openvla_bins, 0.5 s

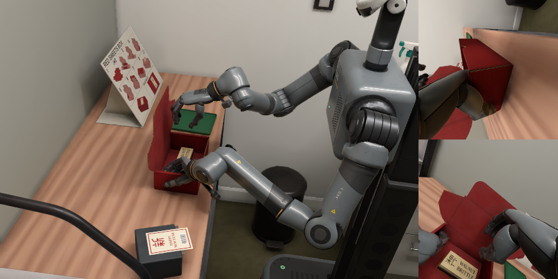R -81 -58 1383, -31 77 55, -94 -33 -7, 32, tips 17 23 123, 26 71 124, 6 72 125, -15 71 121. L -130 136 1372, -81 45 38, -14 48 -87, 8, tips 16 -31 124, 24 -57 125, 6 -55 125, -13 -56 121. Base. Camera 931, 6 -82 -56

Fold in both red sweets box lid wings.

123 69 80 133 92 179 79 127 128 128 128 128 129 128 128 129 128 128 128 128 128 128 128 128 128 0 133 96 112 126 144 120 128 136 123 129 135 126 128 128 128
